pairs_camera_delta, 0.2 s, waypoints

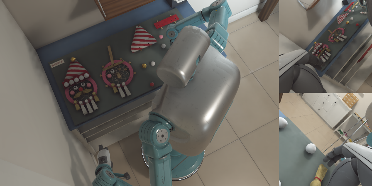R 253 -192 1731, 3 39 92, 51 79 -35, 76, tips 15 2 124, 23 92 125, 6 92 125. L -140 303 1257, 2 39 92, 29 88 -38, 96, tips 15 12 123, 21 -106 124, 4 -106 125. Base. Camera 1553, -2 -39 -92

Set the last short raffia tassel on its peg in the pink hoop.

R: position x=+0 y=+3 z=+6 rotation rx=+0.1 ry=-0.1 rz=+0.0 grip=+1 thumb thumb_x=+0 thumb_y=+0 thumb_z=+0 index index_x=+0 index_y=+0 index_z=+0 middle middle_x=+0 middle_y=+0 middle_z=+0 | L: position x=+0 y=+0 z=+0
